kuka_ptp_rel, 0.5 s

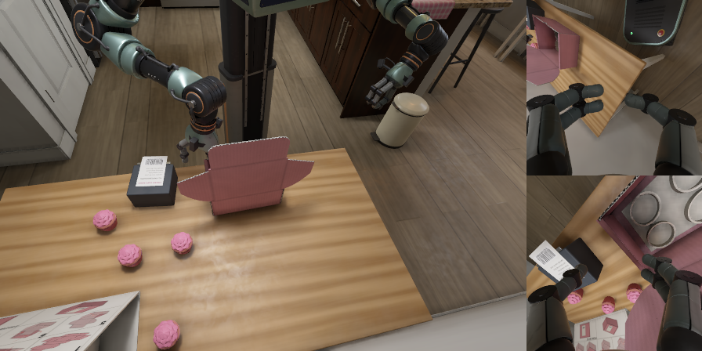R joints -43 36 136 17 -94 -7, 195 -349 916, -4 -18 -98, 85 51 -13, 77, tips 0 -48 146, 12 47 146, -12 47 146. L joints -25 46 125 73 -77 -69, 302 221 976, 1 -58 -82, 0 82 -58, 26, tips 0 22 129, 12 -21 130, -12 -21 130. Torso joints 851. Base. Camera 650 -478 1506, -46 37 -81, 55 83 6

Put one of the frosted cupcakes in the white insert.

R: PTP_REL {A1 -7.61, A2 27.66, A3 -10.17, A4 11.27, A5 12.09, A6 17.39}
L: PTP_REL {A1 -0.01, A2 -0.05, A3 0.07, A4 -0.08, A5 -0.04, A6 0.06}
L: GRIP(26.0)
